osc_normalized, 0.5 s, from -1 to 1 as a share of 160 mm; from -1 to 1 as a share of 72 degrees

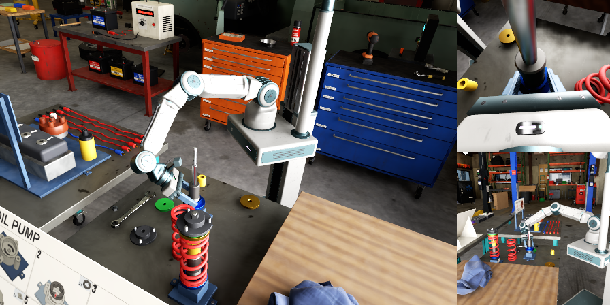R 488 343 106, -72 28 -64, 36 93 0, 53. Base. Camera 773 1217 868, -36 -77 -52, -92 38 7

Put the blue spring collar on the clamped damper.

[-0.002, -0.003, -0.023, -0.002, 0.002, -0.087, 0.14, 0.000, 0.000, 0.000]
